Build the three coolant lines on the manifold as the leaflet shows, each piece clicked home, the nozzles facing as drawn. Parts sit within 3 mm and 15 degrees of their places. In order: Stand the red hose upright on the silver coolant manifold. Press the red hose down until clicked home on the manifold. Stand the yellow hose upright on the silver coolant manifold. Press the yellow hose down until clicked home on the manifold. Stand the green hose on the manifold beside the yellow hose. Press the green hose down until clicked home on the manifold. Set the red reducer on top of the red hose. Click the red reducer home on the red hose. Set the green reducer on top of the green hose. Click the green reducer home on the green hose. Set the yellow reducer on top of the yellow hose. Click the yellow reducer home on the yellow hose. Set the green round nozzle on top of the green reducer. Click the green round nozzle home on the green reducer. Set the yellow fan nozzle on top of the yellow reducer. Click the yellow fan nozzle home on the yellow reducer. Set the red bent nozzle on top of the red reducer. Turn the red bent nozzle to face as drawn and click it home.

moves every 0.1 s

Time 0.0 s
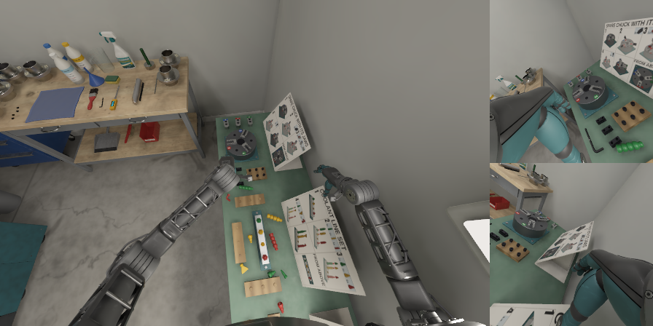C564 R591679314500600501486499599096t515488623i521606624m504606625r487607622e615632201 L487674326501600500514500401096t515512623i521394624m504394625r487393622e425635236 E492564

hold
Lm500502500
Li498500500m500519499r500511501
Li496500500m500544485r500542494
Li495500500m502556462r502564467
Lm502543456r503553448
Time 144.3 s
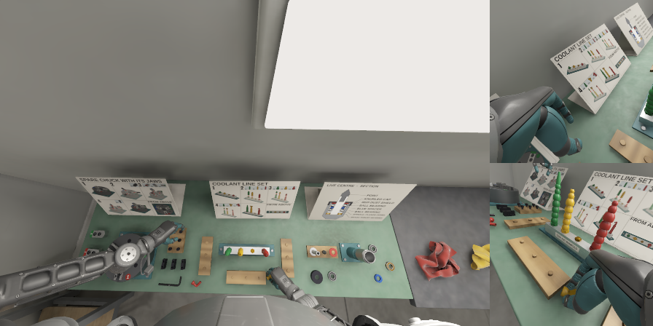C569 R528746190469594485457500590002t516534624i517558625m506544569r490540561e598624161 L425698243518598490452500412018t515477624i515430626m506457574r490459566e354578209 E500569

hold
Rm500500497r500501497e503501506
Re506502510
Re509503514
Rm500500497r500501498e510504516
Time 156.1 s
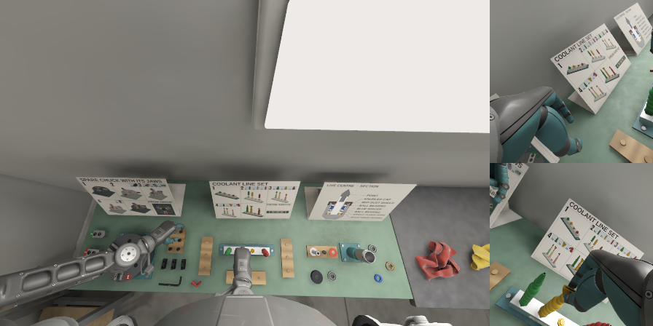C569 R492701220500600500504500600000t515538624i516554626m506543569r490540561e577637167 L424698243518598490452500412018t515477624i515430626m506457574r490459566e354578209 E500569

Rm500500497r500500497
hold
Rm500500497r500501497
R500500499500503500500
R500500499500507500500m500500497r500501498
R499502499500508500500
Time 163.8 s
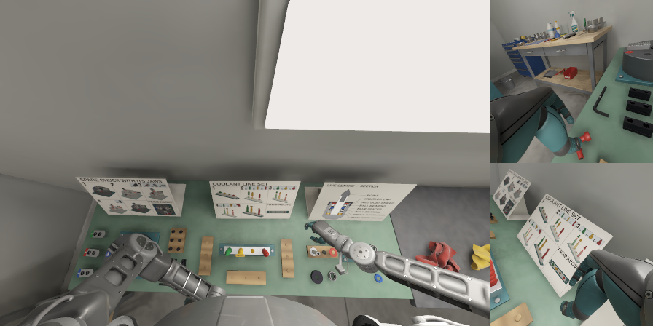C569 R570699242481598490453500588018t515524624i515570625m507543574r490540566e640580203 L436739179475594523567500574015t515475624i515432626m506457575r490460566e412642228 E500569

L494517510
L496516507
L498515503
L499514502
L499509500
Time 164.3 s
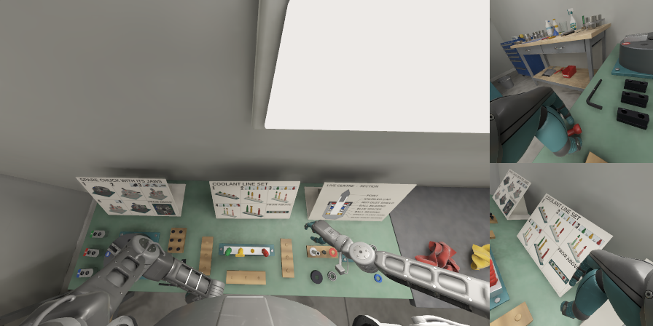C569 R570699242482598490453500588018t515524624i515570625m507543574r490540566e639580203 L434746182475594523567500574015t516475624i516433625m506457575r490460566e414643227 E500569

hold
L500504501
Lt499499501i499498500
hold
L500503501t499496500i499503500
L500501500t499495499i500505499m500500499r500500499
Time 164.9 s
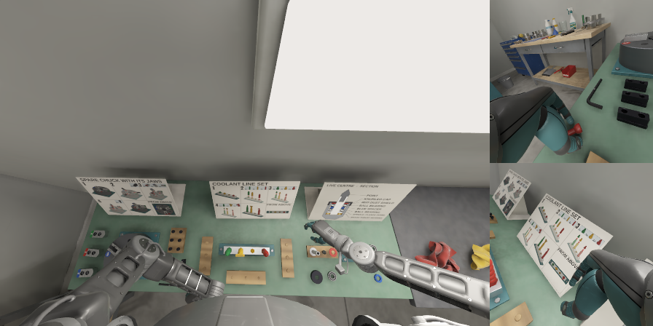C569 R570699242482598490453500588018t515524624i515570625m507543574r490540566e639580203 L435746182475594523567499574015t516474624i515433625m506457575r490460566e414643227 E500569

Lt500483495i502517495m500500497r500500497
Lt502473490i505527489
L500500500t502473489i504525489m500500497r500500497
Lt501486495i501513495m500500497r500500497
Lt501496499i496505499m500500497r500500497
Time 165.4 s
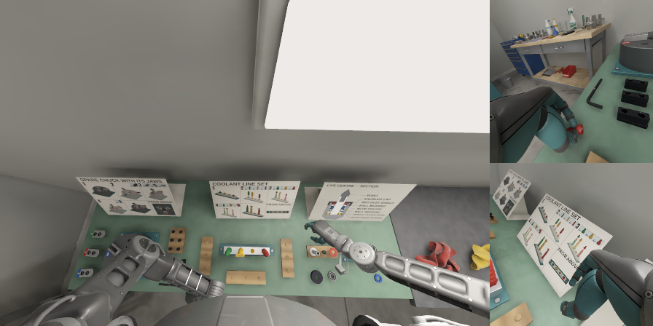C569 R570699242482598490453500588018t515524624i515570625m507543574r490540566e639580203 L435746182475594523567500574000t514462621i519444623m506457570r490460562e414643227 E500569

Lt503498500i496503499m500500497r500500497
Lm500500497r500500497
Lt502499500i500501499m500500497
Lt501496500i500503500m500500497r500499497
Lm500500497
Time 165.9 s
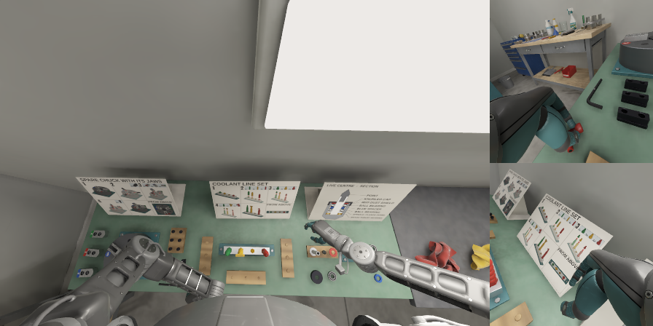C569 R570699242482598490453500588018t515524624i515570625m507543574r490540566e639580203 L435746182475594523567500574000t516464623i516443624m506457566r490459558e414643227 E500569

Lt500497500i500503500
Lt501496499i501505499m500499498r500499499
Lt501494498i501507498
L503494502499499499500t501491497i502509497m500499499r500499499
L509483505498495498500t501490497i502510496m500499499r500499499
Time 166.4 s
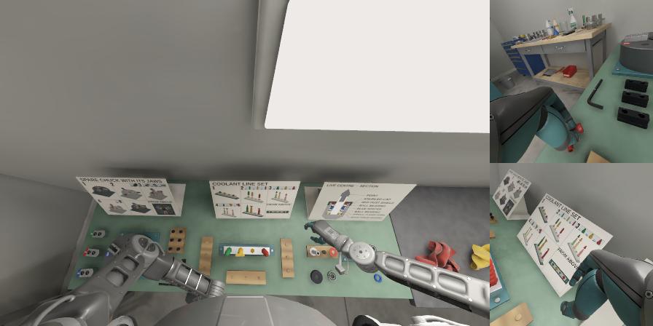C569 R570699242482598490453500588018t515524624i515570625m507543574r490540566e639580203 L436745182476594522566500575000t517463623i517444624m507455563r490458556e414642227 E500569

L515476508495489494500t500492497i501508497
L520475511493483490500t500496499i500504499
L522478513492479487500t499500500m500500501r500500501
L524481513492477485500t499499500i500501500
L523484512493477484500t499505502i499494502m500502512r500503511
